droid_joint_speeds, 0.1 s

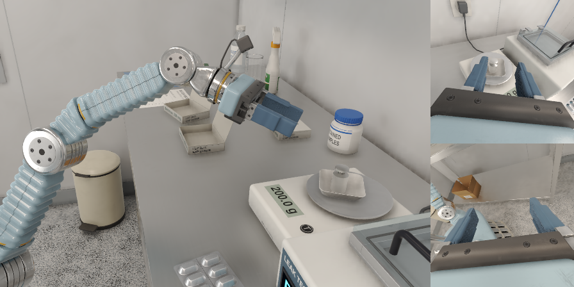R joints -22 -11 -41 88 34 93 109, 389 -302 937, 30 82 -50, 85 -46 -26, 94. L joints 7 13 -10 42 4 49 158, 616 489 1098, 94 13 -31, 13 -99 0, 50. Torso joints 252. Camera 790 -110 1363, -42 78 -46, 87 49 2

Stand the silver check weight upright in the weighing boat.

done
